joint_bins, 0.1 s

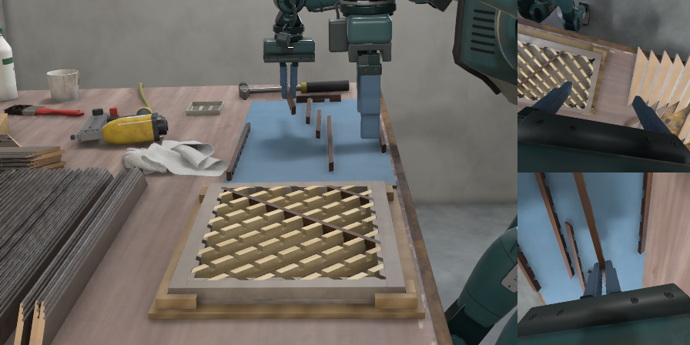R joints 83 74 -87 87 -92 84 -84, 458 -475 96, 3 -1 -100, 99 11 3, 8. L joints 1 96 21 114 106 -108 27, 328 420 266, 0 -1 -100, 1 100 -1, 110. Torso joints 365. Base. Camera 380 1418 516, 8 -95 -30, -100 -7 -4

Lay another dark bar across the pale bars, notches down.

131 125 124 143 126 126 140 0 128 128 128 128 128 128 128 255 128 128 128 128
